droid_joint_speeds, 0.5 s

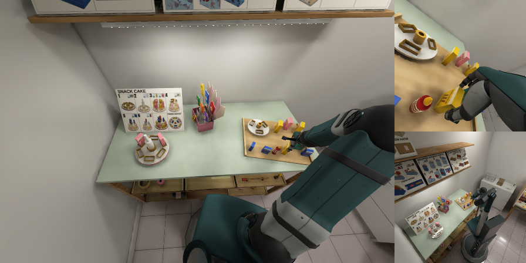R joints 22 33 114 -5 -9, 574 -201 92, -3 -10 -99, 97 -26 0, 43, tips 15 7 125, 15 86 126, 7 44 74. Torso joints 671. Base. Head 19 54. Camera 10 197 774, 56 19 -80, 33 -95 0

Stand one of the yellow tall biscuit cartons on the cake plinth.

[0.00, 0.00, 0.00, 0.00, 0.00, 0.64, 0.000, 0.012, 0.000, 0.000, -0.014, 0.000, 0.000, 0.000, 0.000, 0.000, 0.000, 0.000, 0.000, 0.00, 0.00]
